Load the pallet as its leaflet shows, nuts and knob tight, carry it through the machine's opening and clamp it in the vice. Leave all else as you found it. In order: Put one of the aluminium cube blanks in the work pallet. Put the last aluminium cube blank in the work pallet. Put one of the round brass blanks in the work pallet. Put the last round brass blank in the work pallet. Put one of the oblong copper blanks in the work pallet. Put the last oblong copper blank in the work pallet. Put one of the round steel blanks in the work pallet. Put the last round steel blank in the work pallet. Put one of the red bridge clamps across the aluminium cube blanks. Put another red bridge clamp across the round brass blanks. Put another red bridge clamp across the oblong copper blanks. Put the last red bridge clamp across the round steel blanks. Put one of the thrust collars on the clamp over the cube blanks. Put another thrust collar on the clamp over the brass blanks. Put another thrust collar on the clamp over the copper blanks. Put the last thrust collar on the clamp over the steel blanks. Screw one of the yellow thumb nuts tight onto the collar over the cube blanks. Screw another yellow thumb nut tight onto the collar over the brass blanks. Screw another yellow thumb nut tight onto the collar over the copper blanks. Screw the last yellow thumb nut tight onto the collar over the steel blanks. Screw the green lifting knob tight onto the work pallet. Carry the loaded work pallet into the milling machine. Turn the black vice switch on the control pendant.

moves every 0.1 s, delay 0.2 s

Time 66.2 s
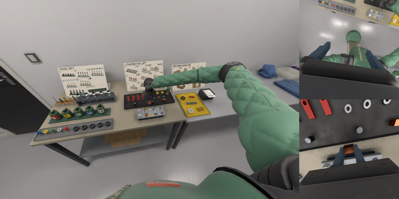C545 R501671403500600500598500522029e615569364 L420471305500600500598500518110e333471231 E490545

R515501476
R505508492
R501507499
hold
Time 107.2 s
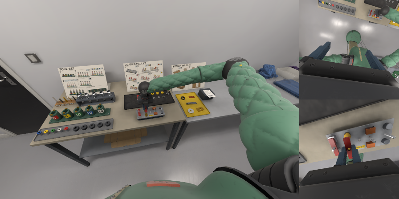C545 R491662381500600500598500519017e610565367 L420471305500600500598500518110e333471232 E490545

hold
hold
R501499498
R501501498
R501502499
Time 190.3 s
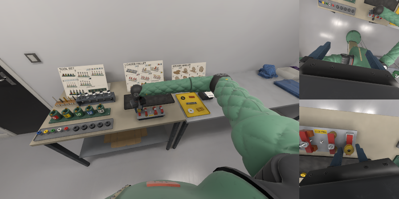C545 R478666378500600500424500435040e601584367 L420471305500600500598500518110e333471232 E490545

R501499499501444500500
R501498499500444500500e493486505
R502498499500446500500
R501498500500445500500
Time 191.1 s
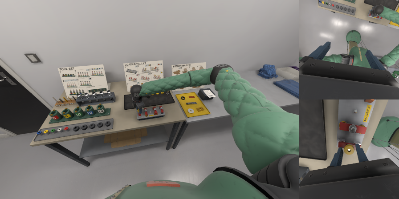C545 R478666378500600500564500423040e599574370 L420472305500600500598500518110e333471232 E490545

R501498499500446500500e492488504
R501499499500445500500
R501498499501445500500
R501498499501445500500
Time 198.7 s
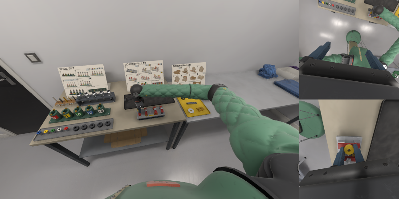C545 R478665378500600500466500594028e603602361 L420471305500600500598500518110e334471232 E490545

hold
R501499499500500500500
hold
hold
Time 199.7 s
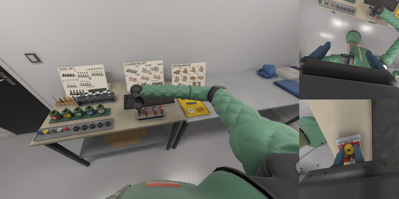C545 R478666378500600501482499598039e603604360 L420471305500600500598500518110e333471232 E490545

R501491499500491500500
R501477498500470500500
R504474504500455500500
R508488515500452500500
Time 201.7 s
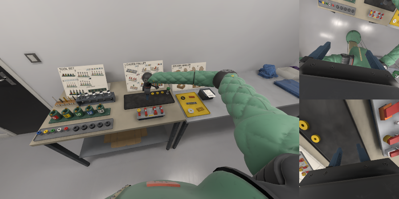C545 R496668422500600499511500401045e605580366 L420471305500600500598500518110e333471231 E490545

R512504526501452500500
R513505526500452500503
R513504526500453500500
R512504526501452500500
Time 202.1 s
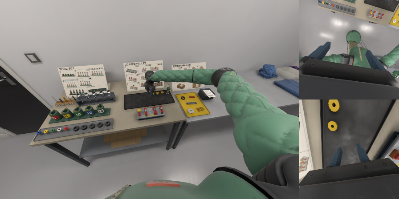C545 R501671434500600500574500432045e603579367 L420471305500600500598500518110e333471231 E490545

R512504525501453500500
R512504525500454500500
R511504523500458500500
R507502513501475500500
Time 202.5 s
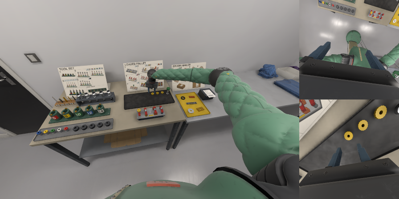C545 R505673444500600500599500488048e600579368 L420471305500600500598500518110e333471231 E490545

hold
hold
R501498499500500500500
hold
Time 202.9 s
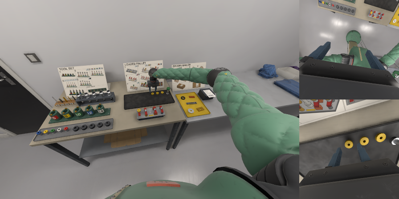C545 R507674449500600500598500519048e598579369 L420471305500600500598500518110e333471231 E490545

R500501499
R500511499
R501520499
R502521499
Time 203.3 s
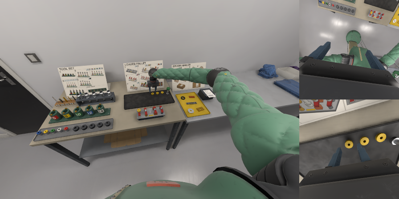C545 R507676450500600500598500519048e597581369 L420471305500600500598500518110e333471231 E490545

R502516499
R501507499
R501501499
hold
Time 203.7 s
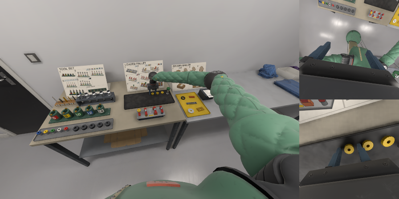C545 R507683449500600500598500519048e596584368 L420471305500600500598500518110e333471231 E490545

R501499499500500500460
R501499499500500500460
R501499499500500500460
R501499499500500500460
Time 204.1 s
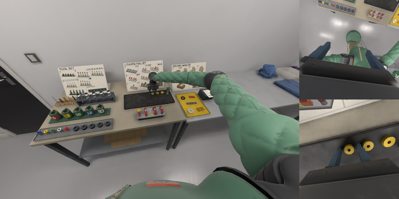C545 R507684450500600500598500519048e595584368 L420471305500600500598500518110e333471231 E490545

R501499499500500500472
hold
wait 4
R501489499
R500480496
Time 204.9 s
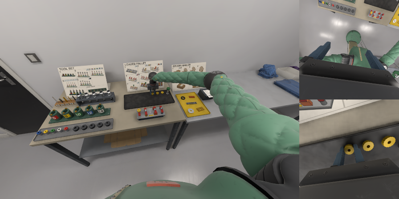C545 R507684450500600500598500519028e595585368 L420471305500600500598500518110e333471231 E490545

R497478480e507489500
R493483463
R491484454
R490484453
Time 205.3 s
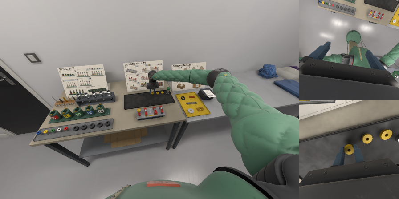C545 R506677444500600500598500519028e598581368 L420471305500600500598500518110e333471231 E490545

R490485454
R490486453
R490486453
R490486453
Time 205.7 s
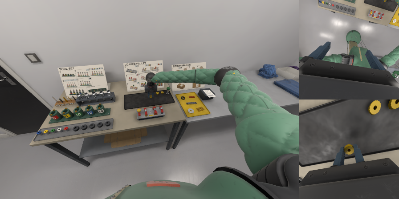C545 R501670422500600500598500519028e608576366 L420471305500600500598500518110e333471231 E490545

R490486453
R490485453e502495500
R491485453e502495500
R490485453e499497501
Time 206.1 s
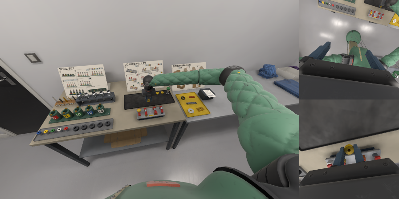C545 R497666405500600500598500519028e611575365 L420471305500600500598500518110e333471231 E490545

R490485453e498499501
R491487456e498501501
R495497473e497504501
R499507491e496507501
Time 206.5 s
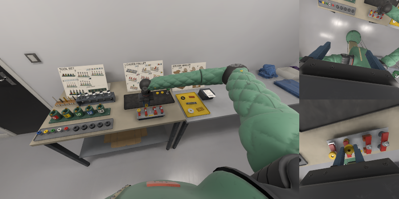C545 R492660385500600500598500519028e613572365 L420471305500600500598500518110e333472232 E490545

R501506499e496505501
hold
hold
hold
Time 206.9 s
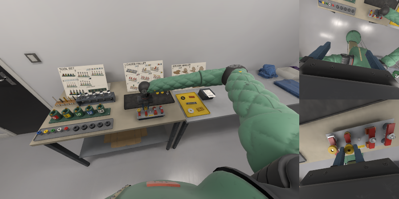C545 R491661381500600500598500519028e612573365 L420471305500600500598500518110e333471232 E490545

hold
hold
R501500500
R501502500
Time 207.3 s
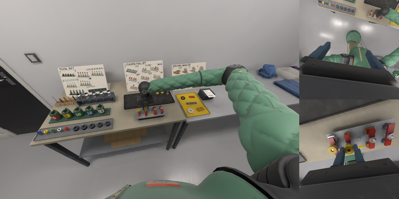C545 R491661381500600500598500519028e612573365 L420471305500600500598500518110e333471232 E490545

R501502500500505500500
R501502499500513500500
R501501499500518500500
R501500499501519500500
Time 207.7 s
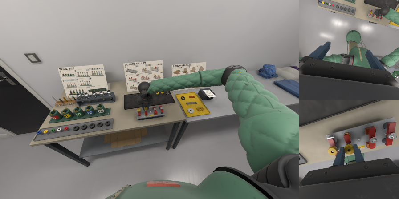C545 R491662381500600499599500510028e612575365 L420471305500600500598500518110e333471232 E490545

R501500499501519500500
R501501499500519500500
R502502499500519501500
R502503499500519501500
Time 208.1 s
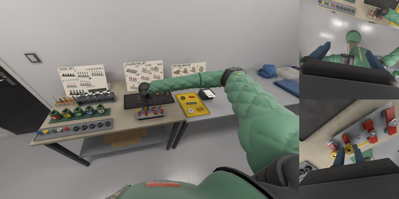C545 R491663381501600500599499485028e612576365 L420471305500600500598500518110e333471232 E490545

R501502499500514500500
R501500499500507500500
hold
hold
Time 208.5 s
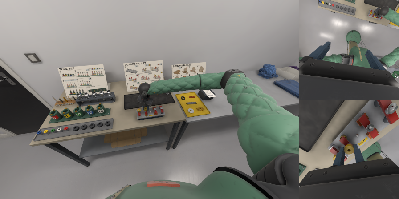C545 R491664381500600500592500462028e613579364 L420471305500600500598500518110e333471232 E490545

R501500499500523500500e497505500
R501500499500546500500
R501500499500555500500
R501500499500555500500
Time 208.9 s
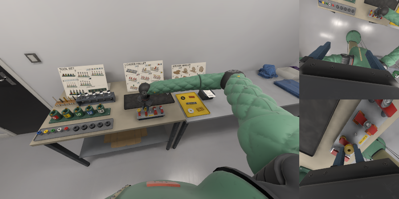C545 R491664381500600500575500433028e613581363 L420471305500600500598500518110e333471232 E490545

R501500499500555500500e498515497
R501500499500556500500
R501500499500555500500
R501500499500555500500
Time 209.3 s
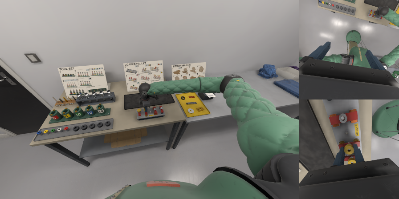C545 R491664381500600500512500401028e614586362 L420471305500600500598500518110e333471232 E490545

R501500499500555500500e497514497
R501500499500556500500
R501500499500556500500
R501500499500555500500
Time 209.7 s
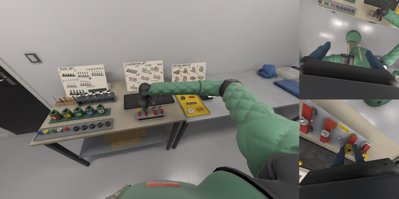C545 R491664381500600500428500431028e615593359 L420471305500600500598500518110e333471232 E490545

R501500499500556500500
R501500499500554500500e496517495
R500500499500555500500
R500500499500556500500
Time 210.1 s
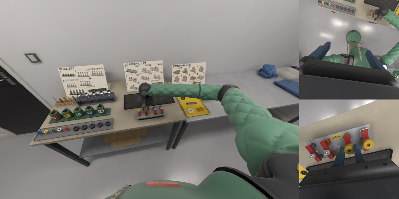C545 R491664381500600500400500506028e615600356 L420471305500600500598500518110e333471232 E490545

R500500499500556500500
R500500499500555500500e495518494
R500500499500554500500
R500500499500552500500
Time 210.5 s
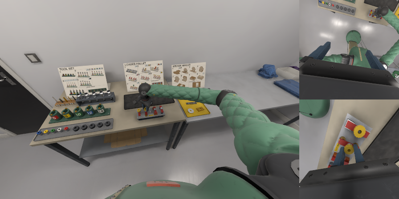C545 R491665381500600500437500577028e614608353 L420471305500600500598500518110e333471232 E490545

R500500499500534500500
hold
hold
hold
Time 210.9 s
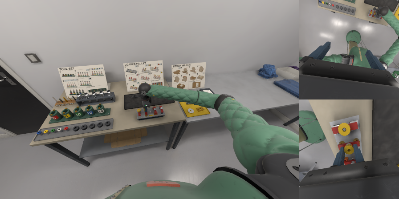C545 R491665381500600500481500598028e614613351 L419471305500600500598500518110e333472232 E490545

R501499499
hold
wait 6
R501499499500478500512
R501500499500455500500
